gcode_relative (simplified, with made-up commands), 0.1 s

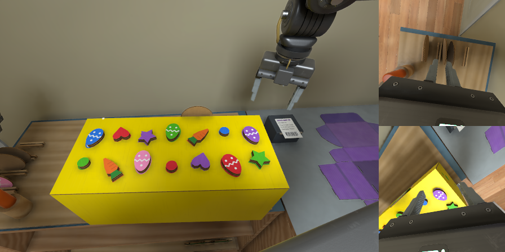R 436 -367 348, 0 0 -100, -67 -74 -1, 86. L 672 470 199, 13 39 -91, 95 -32 0, 20. Base. Head -18 47. Camera 126 -29 672, 65 -21 -73, -31 -95 0

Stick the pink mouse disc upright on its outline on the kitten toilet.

T2 G91 G1 X-0.4 Y0.5 Z0.0
M100 (base) 0.0 0.0 2.0
